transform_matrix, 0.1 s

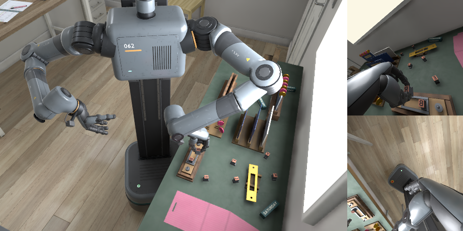R 250 -180 219, -10 91 -39, -20 -41 -89, 96, tips 17 -13 122, 29 106 123, 6 107 125, -18 107 121. L 331 178 107, 6 -1 -100, 8 -100 2, 3, tips 16 -33 123, 25 -60 124, 6 -45 63, -14 -43 56. Base. Camera 941 -17 1009, -66 9 -74, 12 99 2
right matrix: 0.975 -0.199 -0.102 0.250 0.013 -0.406 0.914 -0.180 -0.223 -0.892 -0.393 0.219; gripper: 0.096; thumb: 0.017 -0.013 0.122; index: 0.029 0.106 0.123; middle: 0.006 0.107 0.125; ring: -0.018 0.107 0.121
left matrix: 0.995 0.076 0.057 0.331 0.076 -0.997 -0.011 0.178 0.056 0.015 -0.998 0.107; gripper: 0.003; thumb: 0.016 -0.033 0.123; index: 0.025 -0.060 0.124; middle: 0.006 -0.045 0.063; ring: -0.014 -0.043 0.056
base: 0.000 0.000 0.000

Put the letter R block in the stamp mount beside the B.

right matrix: 0.975 -0.198 -0.102 0.250 0.013 -0.405 0.914 -0.180 -0.223 -0.892 -0.393 0.219
left matrix: 0.994 -0.109 -0.003 0.322 -0.109 -0.994 -0.002 0.164 -0.002 0.003 -1.000 0.090; gripper: 0.000; thumb: 0.019 -0.047 0.119; index: 0.024 -0.046 0.119; middle: 0.006 -0.044 0.064; ring: -0.013 -0.043 0.056
